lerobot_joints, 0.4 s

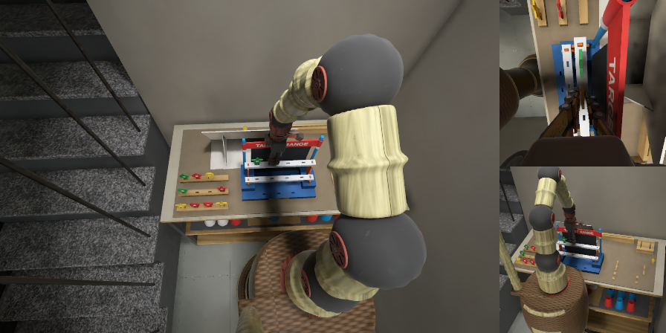R joints -1 9 40 101 1 30 -84, 511 13 213, 0 1 -100, 100 -9 0, 13. Torso joints 322. Base. Camera 42 183 1036, 48 -7 -88, -14 -99 0
{"j1.pos": -1.2, "j2.pos": 9.4, "j3.pos": 39.5, "j4.pos": 101.0, "j5.pos": 1.1, "j6.pos": 29.7, "j7.pos": -84.4, "grip.pos": 10, "t1.pos": 322.3, "forward.pos": 0.0, "left.pos": 0.0, "turn_left.pos": 0.0}

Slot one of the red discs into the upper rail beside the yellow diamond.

{"j1.pos": -1.3, "j2.pos": 6.1, "j3.pos": 37.5, "j4.pos": 102.3, "j5.pos": 0.9, "j6.pos": 33.8, "j7.pos": -84.1, "grip.pos": 10, "t1.pos": 322.4, "forward.pos": 0.0, "left.pos": 0.1, "turn_left.pos": 0.0}
